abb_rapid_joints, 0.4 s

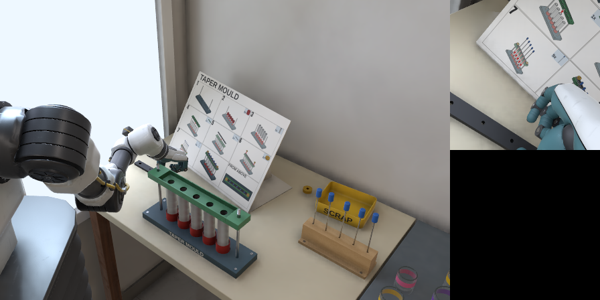R joints 34 -3 45 -31 -53 53, 609 -264 808, 0 1 -100, 78 -62 0, 20, tips 16 22 106, 17 72 108, 6 44 75, -10 41 66, -21 39 59. Torso joints 431. Base. Camera -586 -457 1729, 83 2 -56, 3 -100 1
MoveAbsJ [33.7,-2.5,45.3,-31.3,-52.7,52.9], vmax, fine, tool0;
g_MoveTo 20.3;
Set_thumb [16.3,22.3,106.1];
Set_index [16.8,71.6,107.6];
Set_middle [6.1,43.7,74.7];
Set_ring [-10.3,40.7,65.7];
Set_little [-20.9,39.3,59.4];
Set_torso [430.6];
Set_base [0.0,0.0,0.0];

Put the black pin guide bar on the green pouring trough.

MoveAbsJ [34.4,-2.7,41.9,-32.7,-50.3,55.1], vmax, fine, tool0;
g_MoveTo 20.6;
Set_thumb [16.3,22.0,106.1];
Set_index [16.8,71.4,107.7];
Set_middle [5.8,43.6,74.2];
Set_ring [-10.4,40.6,65.4];
Set_little [-21.0,39.6,58.7];
Set_base [-0.1,-0.1,0.0];
